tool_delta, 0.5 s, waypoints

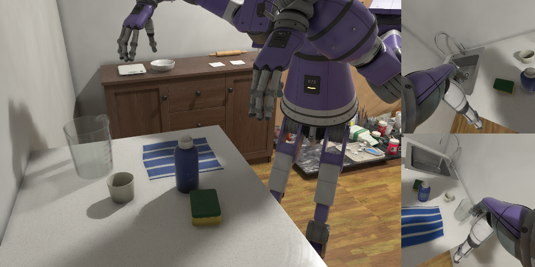R -179 235 1022, 0 100 0, -50 0 -87, 96, tips 15 -12 123, 21 106 124, 4 106 125, -13 107 122. L 128 251 642, 4 100 1, 56 -3 83, 96, tips 15 12 123, 21 -106 124, 4 -106 125, -13 -107 122. Camera 522, -1 44 90, 100 3 0

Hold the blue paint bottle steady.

R500500500 L541528526477482570500
